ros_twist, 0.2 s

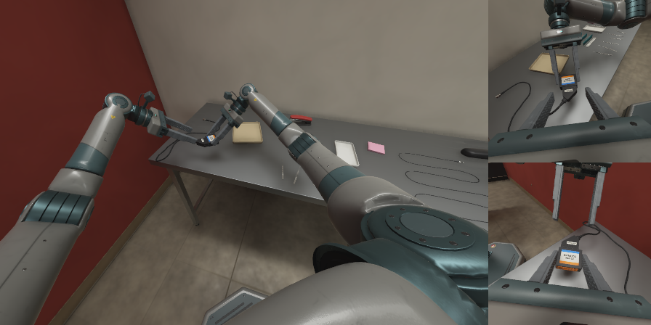R 749 -208 970, 5 74 -67, 100 -6 0, 60. L 751 -119 1019, -5 -76 -64, -100 6 0, 79. Camera 129 -41 1430, 62 -34 -70, -48 -88 0

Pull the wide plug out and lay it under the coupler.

right_twist: {linear: {x: 0.000, y: 0.000, z: 0.000}, angular: {x: 0.00, y: 0.00, z: 0.00}}
right_gripper: {position: 0.050}
left_twist: {linear: {x: -0.002, y: -0.059, z: -0.069}, angular: {x: 0.00, y: 0.00, z: 0.00}}
left_gripper: {position: 0.076}
